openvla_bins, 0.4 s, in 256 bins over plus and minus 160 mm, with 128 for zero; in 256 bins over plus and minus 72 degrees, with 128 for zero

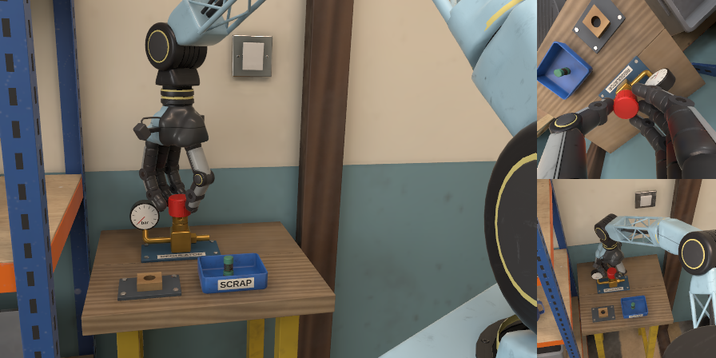R -169 35 975, -2 97 25, -82 -16 55, 36, tips 0 -31 176, 30 17 178, 0 28 178, -30 17 178. Camera 398, 3 -97 -25

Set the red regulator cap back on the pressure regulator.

129 128 128 126 199 147 35 128 123 130 128 128 128 128 128 128 128 128 128
